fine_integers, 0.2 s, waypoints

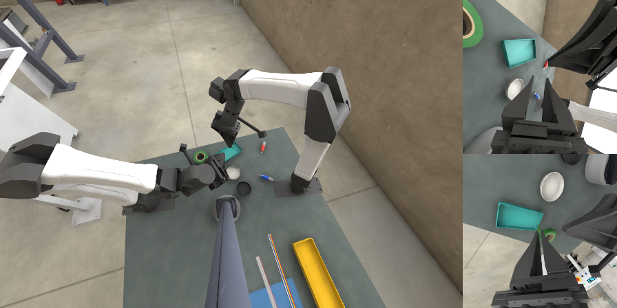R 234 -41 99, -24 36 -90, -86 35 37, 6. L 186 3 101, 53 -68 -52, 6 -57 82, 22. Camera -95 -7 627, 48 -5 -88, -11 -99 0
23416,-4080,9883,16459,-25688,-6949,617,18629,253,10121,21314,3821,5682,2231

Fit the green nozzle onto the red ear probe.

24743,-4077,10461,13181,-27106,-7801,360,19084,-3349,9594,21201,3828,5617,2231
